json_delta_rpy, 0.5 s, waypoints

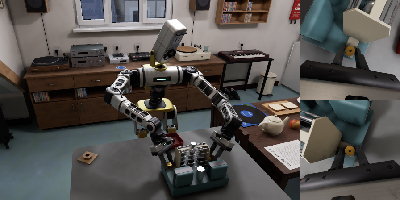R 634 -98 75, 41 29 -86, 57 -82 0, 33. L 626 138 74, 13 -48 -87, -97 -26 0, 30. Base. Camera 1403 -371 856, -86 20 -47, 21 98 1

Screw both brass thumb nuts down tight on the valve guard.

{"right": {"position": {"x": 2.0, "y": -1.1, "z": 0.1}, "rotation": {"roll": -0.1, "pitch": 0.1, "yaw": 36.6}, "grip": 0.29}, "left": {"position": {"x": -0.9, "y": -0.7, "z": -0.3}, "rotation": {"roll": 0.1, "pitch": 0.0, "yaw": 36.8}, "grip": 0.30}}
